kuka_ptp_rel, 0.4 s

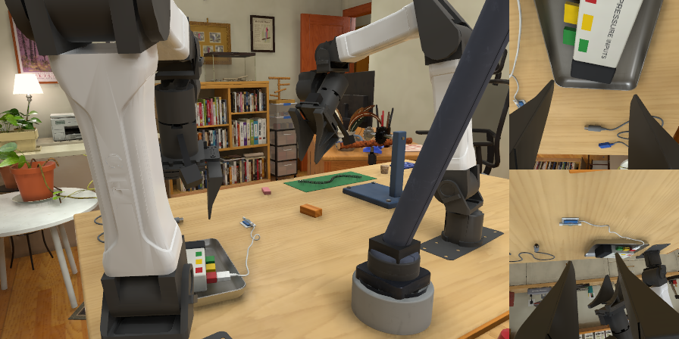R joints 8 8 97 77 47 -95, 349 -171 136, -12 67 -73, -98 -21 -3, 40. L joints 32 -14 120 58 91 7, 257 177 102, 24 -12 -96, 42 91 -1, 74. Camera -258 380 297, 81 -54 -22, -55 -83 -2

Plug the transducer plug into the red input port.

L: PTP_REL {A1 0.83, A2 -6.08, A3 -0.23, A4 6.11, A5 0.20, A6 0.76}
